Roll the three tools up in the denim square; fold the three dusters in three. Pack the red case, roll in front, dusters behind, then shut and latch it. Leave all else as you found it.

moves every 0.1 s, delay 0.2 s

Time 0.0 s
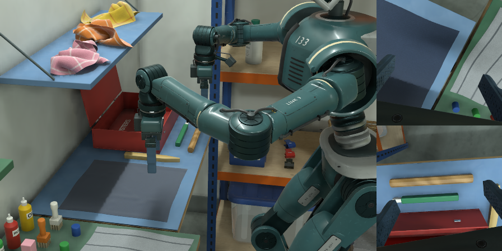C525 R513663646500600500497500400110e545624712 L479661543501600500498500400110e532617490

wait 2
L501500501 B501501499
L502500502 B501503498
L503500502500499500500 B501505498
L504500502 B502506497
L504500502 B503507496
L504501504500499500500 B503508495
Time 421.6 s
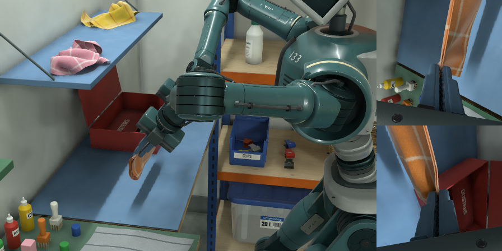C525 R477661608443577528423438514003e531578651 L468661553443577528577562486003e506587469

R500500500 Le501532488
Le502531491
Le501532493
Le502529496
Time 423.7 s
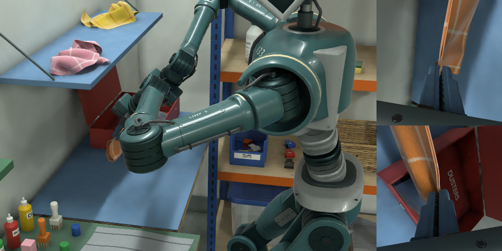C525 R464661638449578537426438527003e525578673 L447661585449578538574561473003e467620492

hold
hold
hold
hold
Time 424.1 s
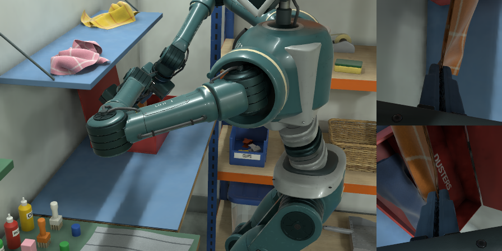C525 R462662647451578540428438531003e525578677 L441661595452578540572561469003e460620498

hold
hold
hold
hold
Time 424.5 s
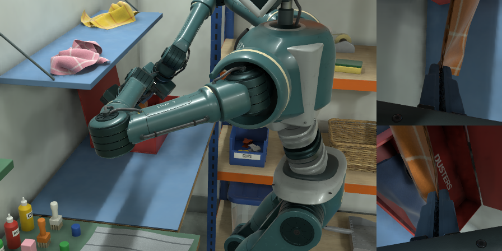C525 R462661646451577540428438531003e525578676 L442661594451578540572562469003e461620498

hold
hold
R498499509500499501500 L501499509500499501500
R497499519501498501500 L502499517500497501500
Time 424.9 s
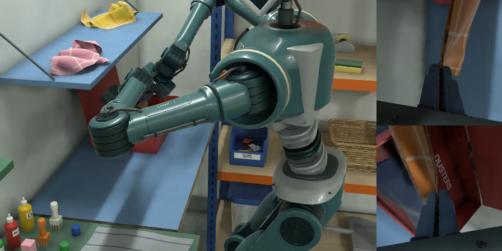C525 R462661646451577540428438531003e525578676 L442661595451578540572562469003e461620498

R496500523501498501500e514506517 L502499521500497501500
R496499522501497501500e515512519 L502498520501497502500
R496499522501497501500e515510517 L501499520501497502500
R496499521501498502500e514509515 L501499520501497502500
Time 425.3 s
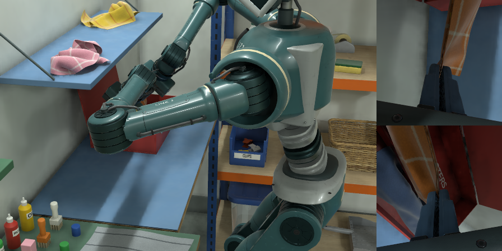C525 R461661654449576539428437528003e530581683 L442661602449577538573563472003e458621508

R495499521501498502500e514512515 L501499520501497502500
R495500521501498501500e514511514 L501500519500497501500
R495500521501497501500e513507511 L501500519500497501500
R495499520501497502500 L501499519501497502500
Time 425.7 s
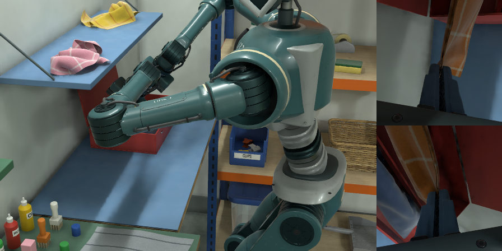C525 R459661664446575539428435525003e536585690 L443660611445575537572565476003e457622518

R495499520501498502500e512507509 L501499519501498502500
R495500520501498501500e512511510 L500500519501498502500
R495501521501498500500e512508509 L500500520500497502500
R496501522501498499500 L501500521500498501500
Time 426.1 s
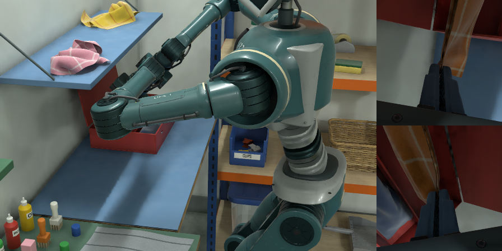C525 R457660672443573538429433521003e541587693 L443660618442573535572567479003e457623526

R496504523 L501500523501498501500
R495505524500499499500 L499501524501498502500
R496506524500499498500e507508505 L499502524
R496506524500498498500e508512506 L500502523501498502500
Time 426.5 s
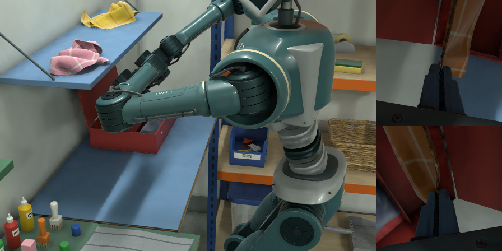C525 R455661681443573537427434518003e545590696 L443660627439572533571568482003e458623536

R495507522e504512504 L499502522
R495508521500499499500 L498503521500498501500
R494508519501498498500 L498503519500498502500
R495509516 L497503516501499502500
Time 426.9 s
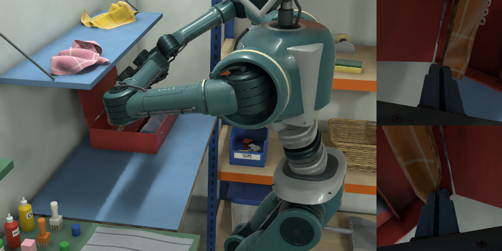C525 R453664692444575536425436517003e547594698 L442661638437570532570570485003e461624547

R494509512500499499500 L496504511501499502500
R493508508500499499500 L495505507501498501500e503495510
R492508505 L493507505e501493506
R492508504501500502500 L491508503500500501500e500496502
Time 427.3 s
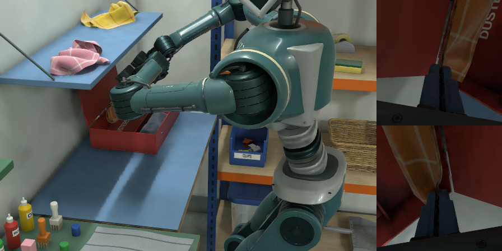C525 R450668699445576535423438515003e546596698 L441663645434569531568572486003e464624554

R491508503 L491512502e501501502
R491508502500500502500 L490515502
R491508502500500503500 L490518502
R492510502 L490519502
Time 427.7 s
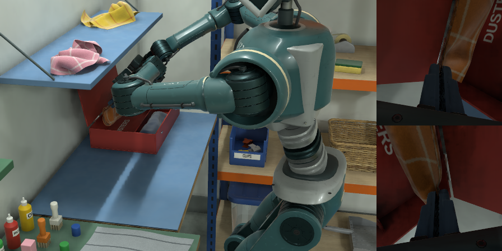C525 R447672701444575535424437514003e543598696 L437667646433568530568572488003e465622556

R493511502501500502500 L492519502e502502502
R495512501501500503500 L494520501500500499500e502499504
R498515501500500503500 L496519501500500498500e502501503
R499517500500499502500 L499518500500500497500e503507503
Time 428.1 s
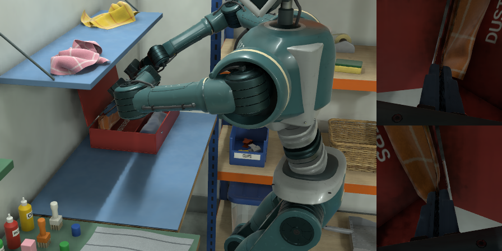C525 R443677702441573536426434513003e540603695 L433676647433568530568572488003e466625557

R499512500 L500512500
R499503500500500501500 L500503500500500499500
hold
R501500500
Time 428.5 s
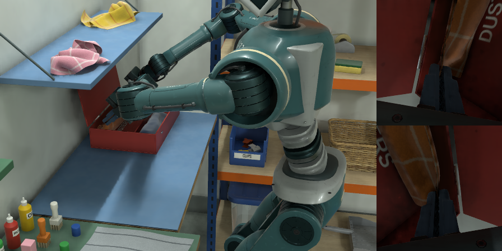C525 R442682702439571535428432513003e539606695 L432683648435570530570570487003e467627558

L499500500
hold
hold
R501500499
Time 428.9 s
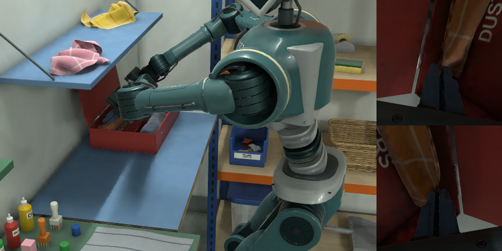C525 R442682702439571535428432513003e540606695 L432683647436571530571570488003e467626558

hold
hold
hold
hold
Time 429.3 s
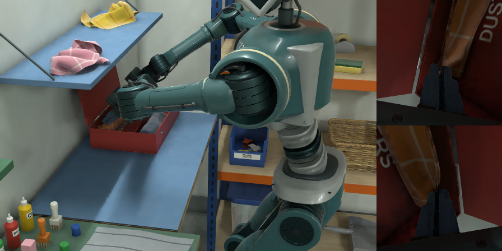C525 R442683702439571535428432513003e540606695 L432683647436571530571570487003e467626558

R506501498499499499500 L507501497499500499500
R513502495498498498500 L513503495498499497500
R515503495497498498500 L515504495497498497500
R514504495497498498500 L514505496497498496500
R514506496497498495500 L513507496497498494500
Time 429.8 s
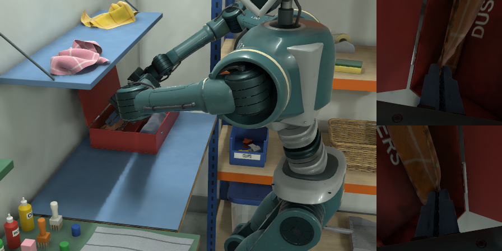C525 R446683701440573533427433513003e542606696 L436683646437573528572568487003e467627557

R513508496497498492500 L513508496497499492500
R512509497496499491500e500500500 L513510496496499490500
R511510497496499490500e498502499 L511511496496498490500
R509511498496499489500 L509510498497499490500
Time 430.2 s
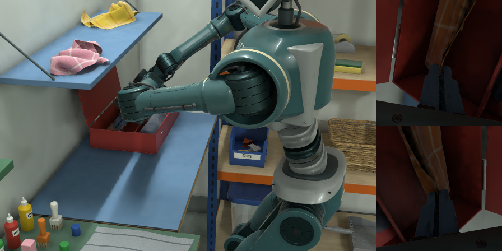C525 R452686699445579528421440514003e545604698 L442686644444580523579559485003e467627558

R507510498497499489500 L507509498498500489500
R506510498497499489500 L506510498498500488500
R505510499497500489500 L504510499498500489500
R503506499 L503506500
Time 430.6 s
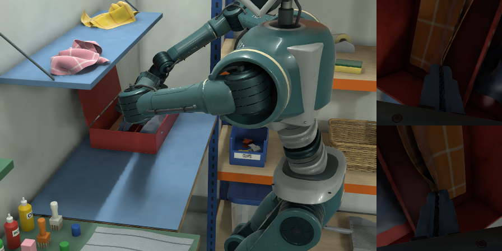C525 R456690698459588522412455516003e543604697 L445691643458589519588545484003e468629559

R501502499500500498500
L500500499500500500500
hold
hold
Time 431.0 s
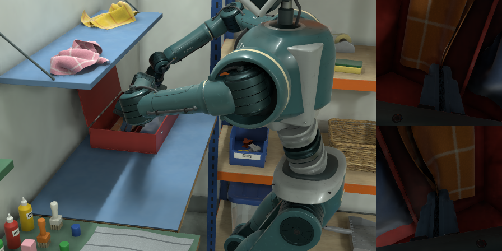C525 R457693697466592521409462517003e540605695 L447693643465592517591538483003e469630559

hold
R501503500499500495500 L501503500499500495500
R502506500498500490500 L502506500498500490500
R502507500498500489500 L502507500498500489500
R503507500498500490500 L502507500498500490500
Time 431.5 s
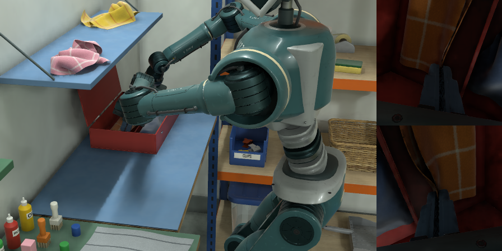C525 R457693698469593520408465517003e539605694 L447694643468593517592535483003e469630560

R502504499499500494500 L502504500499500494500
hold
hold
hold
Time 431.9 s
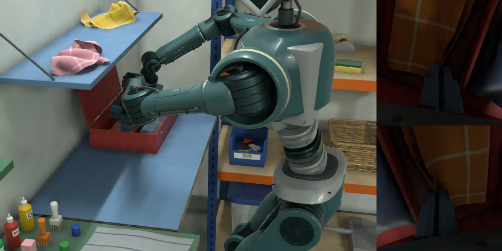C525 R458696697482597518404479518003e534607691 L448696643481597515596521483003e471631562

hold
hold
L500500499
L500500499499500500500
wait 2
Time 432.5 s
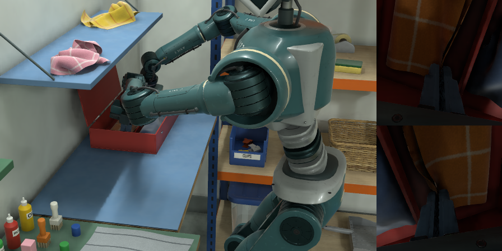C525 R458696697482597518404479518003e534607691 L448696643481597515596521483003e471631562

hold
R498500501 L498500500
R497500501 L496500501
R497500501 L497500501
R498499500500500500514 L498498500500500500514
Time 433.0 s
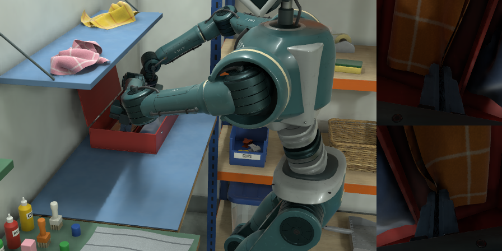C525 R458696697482597518404479518003e534607691 L447696643481597514596521482003e471631562

R500493500 L500492500
R502486499500500501511 L502486499
R503479499 L503479499501500501500
R503475499500500501500 L502475498501500502500
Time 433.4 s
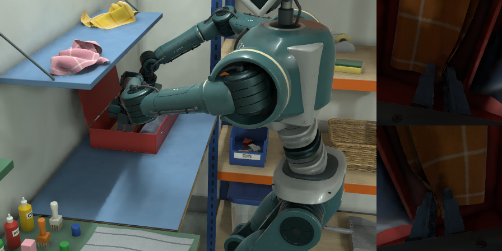C525 R457694698482597518404479518016e534607691 L446695643481597514596521482017e471630562

R500476498502500505500 L501476498501500505500
R499478497503500508500 L500478498501500508500
R498479496504501509500 L499479497501500510500
R497481496504501509500 L498481496502500509500
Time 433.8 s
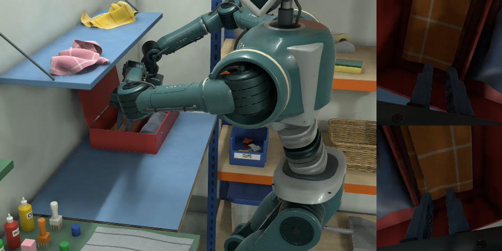C525 R458684697478596519405474517018e538601694 L447685642477596515595526483017e467626559

R498489497 L498489497501500505500
R499497499500500502500e501496500 L499496499500500502500
hold
hold
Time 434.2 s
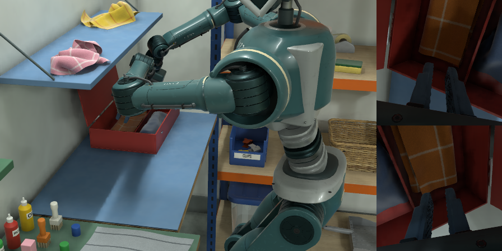C525 R457677695467591524409463517018e542597696 L447677641465592517591538483017e465622556

B499501499
B493505494
B484513484
R502498499 B476521475
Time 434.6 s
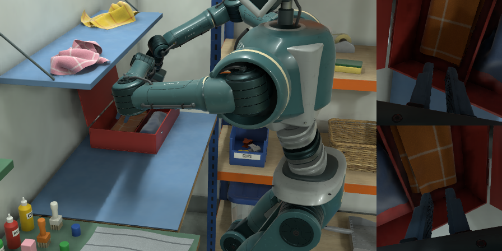C525 R457677695466591523409462517018e543596696 L447677641465592517591538483017e465622556

B472526471
B474524473
B481517480
B491507491
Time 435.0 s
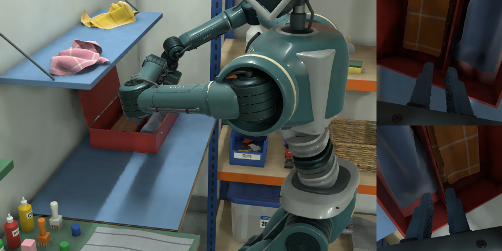C525 R475676689468591526411462524018e560596683 L460677636467592520589538475017e471622550

hold
hold
hold
hold
